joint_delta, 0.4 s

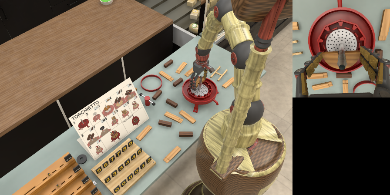R joints 29 27 36 94 0 23 -33, 490 -254 121, 0 0 -100, -7 100 0, 106. Torso joints 418. Base. Camera -259 725 1415, 52 -39 -76, -65 -76 -5

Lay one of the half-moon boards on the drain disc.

R500497501503501498499491 B500500500
